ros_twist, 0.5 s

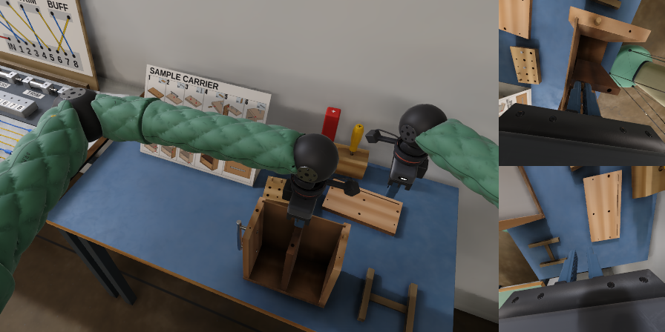R 793 -249 230, 0 -1 -100, 100 -1 0, 18. L 618 -70 244, 1 0 -100, -100 -3 -1, 6. Base. Camera 180 -124 931, 60 24 -76, 38 -93 0

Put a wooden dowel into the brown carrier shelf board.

right_twist: {linear: {x: 0.000, y: 0.000, z: 0.000}, angular: {x: 0.00, y: 0.00, z: 0.00}}
right_gripper: {position: 0.018}
left_twist: {linear: {x: 0.000, y: 0.000, z: 0.008}, angular: {x: 0.00, y: 0.00, z: 0.00}}
left_gripper: {position: 0.016}
cmd_vel: {linear: {x: 0.000, y: 0.000}, angular: {z: 0.000}}
